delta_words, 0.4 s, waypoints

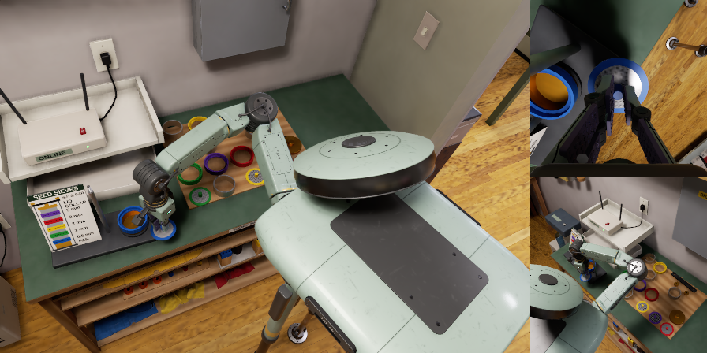R -197 1062 581, 1 100 0, 82 0 -57, 10. Base. Camera 1975, 8 80 59, 99 -11 0

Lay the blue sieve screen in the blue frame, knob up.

R left 78 up 1 away 14 tipleft 1 close 3 B500500500
